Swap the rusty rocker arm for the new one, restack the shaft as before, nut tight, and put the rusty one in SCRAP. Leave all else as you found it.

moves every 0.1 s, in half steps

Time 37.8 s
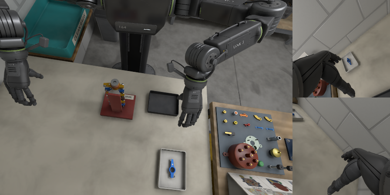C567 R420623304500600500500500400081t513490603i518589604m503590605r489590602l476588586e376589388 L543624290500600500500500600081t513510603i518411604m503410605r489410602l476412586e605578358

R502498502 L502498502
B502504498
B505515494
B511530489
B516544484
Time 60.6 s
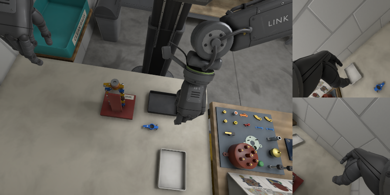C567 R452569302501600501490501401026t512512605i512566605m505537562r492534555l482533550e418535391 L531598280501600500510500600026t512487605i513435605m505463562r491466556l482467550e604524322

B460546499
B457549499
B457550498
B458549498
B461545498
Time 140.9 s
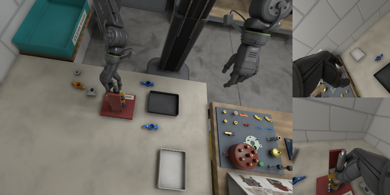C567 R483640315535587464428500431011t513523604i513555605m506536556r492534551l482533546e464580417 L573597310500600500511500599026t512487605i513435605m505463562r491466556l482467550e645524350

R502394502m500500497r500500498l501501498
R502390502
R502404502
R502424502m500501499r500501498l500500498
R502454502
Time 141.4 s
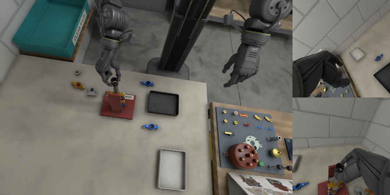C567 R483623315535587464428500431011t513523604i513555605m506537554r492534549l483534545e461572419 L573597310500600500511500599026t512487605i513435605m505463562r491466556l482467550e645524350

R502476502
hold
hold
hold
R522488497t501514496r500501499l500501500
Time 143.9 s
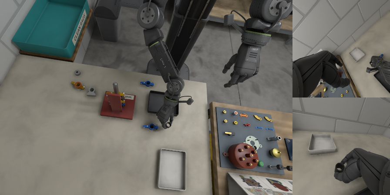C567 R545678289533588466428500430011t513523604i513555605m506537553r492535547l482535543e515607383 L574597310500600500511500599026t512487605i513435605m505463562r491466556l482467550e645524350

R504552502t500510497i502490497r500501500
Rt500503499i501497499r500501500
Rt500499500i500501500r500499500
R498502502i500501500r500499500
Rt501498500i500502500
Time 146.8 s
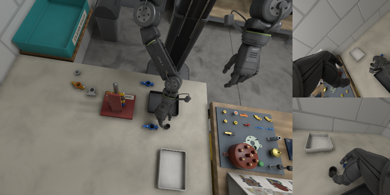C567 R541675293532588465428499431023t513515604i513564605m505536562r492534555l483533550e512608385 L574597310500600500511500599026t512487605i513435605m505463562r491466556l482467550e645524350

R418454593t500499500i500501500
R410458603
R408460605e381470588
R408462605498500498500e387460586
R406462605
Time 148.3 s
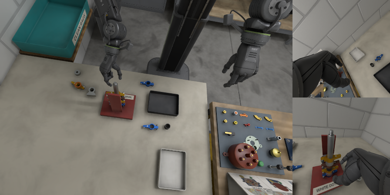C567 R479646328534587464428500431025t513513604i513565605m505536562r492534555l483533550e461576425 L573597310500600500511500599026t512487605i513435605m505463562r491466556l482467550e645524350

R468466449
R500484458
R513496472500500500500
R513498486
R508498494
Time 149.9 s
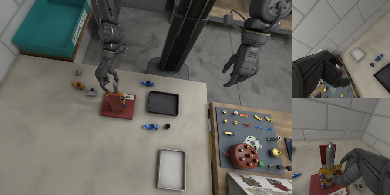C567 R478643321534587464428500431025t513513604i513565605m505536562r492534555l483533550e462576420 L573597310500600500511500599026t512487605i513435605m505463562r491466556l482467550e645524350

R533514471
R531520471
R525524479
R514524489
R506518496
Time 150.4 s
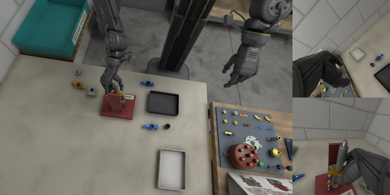C567 R483647315534587464428500431025t513513604i513565605m505536562r492534555l483533550e465582415 L573597310500600500511500599026t512487605i513435605m505463562r491466556l482467550e645524350

R504510500
hold
Rt500503500i500498500
Rt500508500i500492500
Rt500512500i500489500
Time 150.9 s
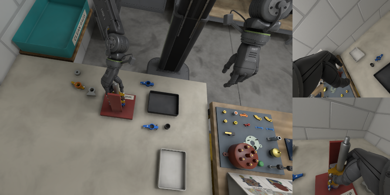C567 R483649315534587464428500431021t513516604i513563605m505536562r492534555l483533550e466583415 L573597310500600500511500599026t512487605i513435605m505463562r491466556l482467550e645524350

Rt500511500i500489500
Rt500501500i500498500
Rt500506498i501493498m500500499r500500499l500500498
Rt501511496i502488496m500500497r500500497
Rt501513496i502487496l500500498
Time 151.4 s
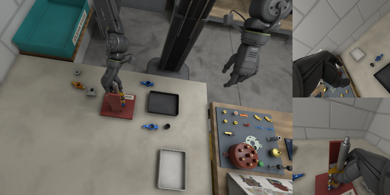C567 R483649315534587464428500431013t513521604i513557605m505536561r492534554l482533549e466583415 L573597310500600500511500599026t512487605i513435605m505463562r491466556l482467550e645524350

R502496502t501515496i502486496m500500497l500500498
R502484502m500500497r500500498l500500498
R502468502r500500498
R502446502m500500497r500500498l500500498
R502426504
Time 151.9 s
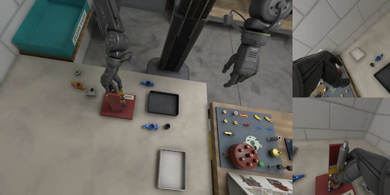C567 R483647315534587464427500431012t512521604i513557605m505536557r492534551l482533546e465581415 L573597310500600500511500599026t512487605i513435605m505463562r491466556l482467550e645524350

R504408504m500500498r499500498l500501498
R504398504
R502394502t502514497m500501498r500501498l500501498e484452507
R502400502e486454505
R502414502
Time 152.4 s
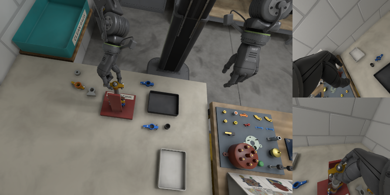C567 R483629315534587463427500431013t513522604i513557605m505537554r492534548l482534544e461572418 L573597310500600500511500599026t512487605i513435605m505463562r491466556l482467550e645524350

R502436502
R504460502m500501499r499501499
hold
hold
hold
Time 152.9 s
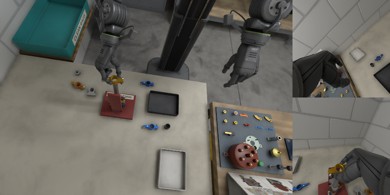C567 R483619315534587464428500431013t513522604i513557605m505538552r491535547l482535543e460569418 L573597310500600500511500599026t512487605i513435605m505463562r491466556l482467550e645524350

hold
R491498520
R479500537
R458506564
R443516584
R432536594
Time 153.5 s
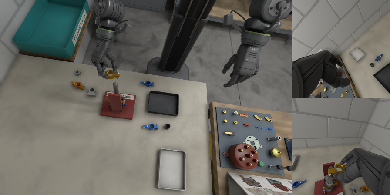C567 R478620323534587463427500431013t513522604i513557605m505538552r491535547l482535543e458564426 L573597310500600500511500599026t512487605i513435605m505463562r491466556l482467550e645524350

R431558591
R433582580500502500500
R438600566
R442612556502502500500
R446616552
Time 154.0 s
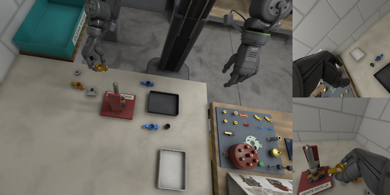C567 R464636338534586463427500432013t513522604i513557605m505538552r491535547l482535543e457560434 L573597310500600500511500599026t512487605i513435605m505463562r491466556l482467550e645524350

R446618552502502500500
R446616550
R448618550
R450618548
R452620548
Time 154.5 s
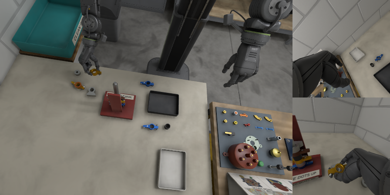C567 R453659347534586463427500432013t513522604i513557605m505538552r491535547l482535543e459571433 L573597310500600500511500599026t512487605i513435605m505463562r491466556l482467550e645524350

R454618544500502502500
R467608537
R479592527500504502500
R491568516
R498546506t501511497i501489497r500501500
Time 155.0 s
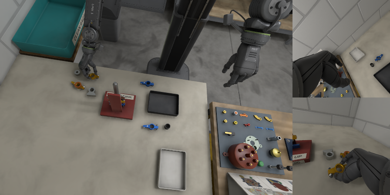C567 R446680353534587463426501433013t513522604i513557605m505538552r491535547l482535543e468592436 L573597310500600500511500599026t512487605i513435605m505463562r491466556l482467550e645524350

R502526502t500504499i500496499
Rt500499500i500501500r500499500
Rt500499500r500499500
Rt500498500i500502500
Rt500498500i500502500
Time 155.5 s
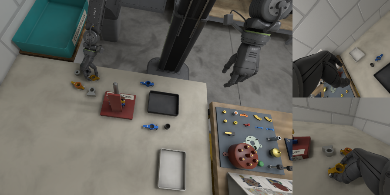C567 R446684353533587463426500433016t513520604i513559605m505538552r491535547l482535543e470596435 L573597310500600500511500599026t512487605i513435605m505463562r491466556l482467550e645524350

Rt500494500i500506500m500499502r500500501l500500501
Rt500494500m500499505l501498502
R502496500m500498506r500499505l500499504
Rm500499506r500499504l500499503
Rm500500505
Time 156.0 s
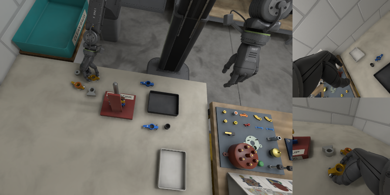C567 R446684353533587463426500433024t513514604i513565605m505536558r492534551l482533546e470596435 L573597310500600500511500599026t512487605i513435605m505463562r491466556l482467550e645524350

Rr500500502l500500501
Rm500500502l501500501
Rr500500502
Rm500500501r500500502l500500501
Rl500500501
Rr500500502l500500501
R502486502l500500501
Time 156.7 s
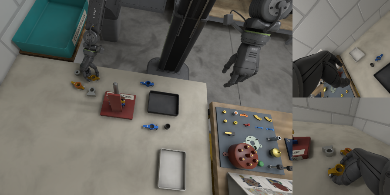C567 R446684353533587463426500433025t513513604i513565605m505536562r492534555l482533549e470596435 L573597310500600500511500599026t512487605i513435605m505463562r491466556l482467550e645524350

R502468502l500500501
R512444494500504500500i500501500
R533426481500510500500
R555414468498518500500t500499500l501500501
R574412457500526500500
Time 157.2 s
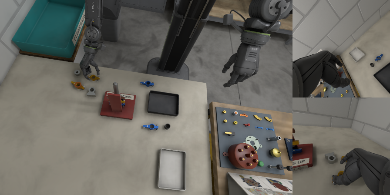C567 R450674350531587461423499436026t513513604i513566605m505537562r492534556l482533550e464584434 L573597310500600500511500599026t512487605i513435605m505463562r491466556l482467550e645524350

R586412451500530498500i500501500
R594412445502532498500t500499500
R596412444502530498500t500499500i500501500
R596410442502530500500
R593420433500528500500t500499500i500501500
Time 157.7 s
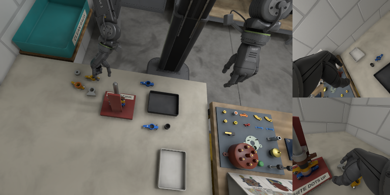C567 R467656338523587455411500454027t513512604i513567605m505537562r492534556l482533550e461577429 L573597310500600500511500599026t512487605i513435605m505463562r491466556l482467550e645524350

R587436423500524500500
R571458423500516500500
R551478432
R530492453
R515498473
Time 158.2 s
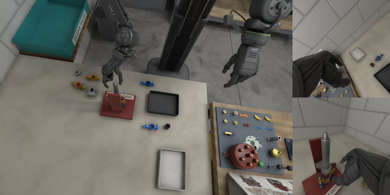C567 R480648324518587454407500464028t513511604i513568605m505537562r492534556l482533550e466585419 L573597310500600500511500599026t512487605i513435605m505463562r491466556l482467550e645524350

hold
hold
hold
hold
hold
hold
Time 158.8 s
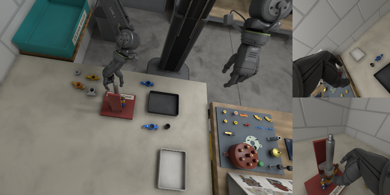C567 R480648323518587453407500464028t513511604i513568605m505537562r492534556l482533550e467586418 L573597310500600500511500599026t512487605i513435605m505463562r491466556l482467550e645524350

R506502488
R511506474498502498500
R517514461
R518520459
R513524470
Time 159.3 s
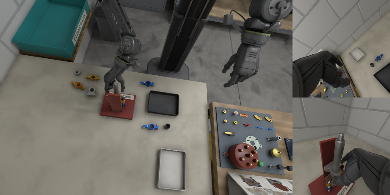C567 R482651317518586453406501465028t513511604i513568605m505537562r492534556l482533550e470590414 L573597310500600500511500599026t512487605i513435605m505463562r491466556l482467550e645524350

R509526484
R506518496
hold
R502502502
Rt500503500i500497500
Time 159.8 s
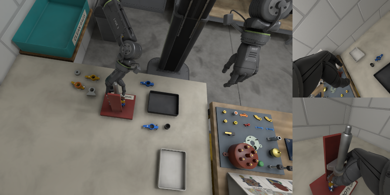C567 R483654315518586453406501465028t513511604i513567605m505537562r492534556l482533550e472593412 L573597310500600500511500599026t512487605i513435605m505463562r491466556l482467550e645524350

Rt500509500i500492500
R502498502t500512500i500488500
Rt500511500i500488500
Rt500501500i500498500
Rt501508498i502492498m500500498r500500498l500500498
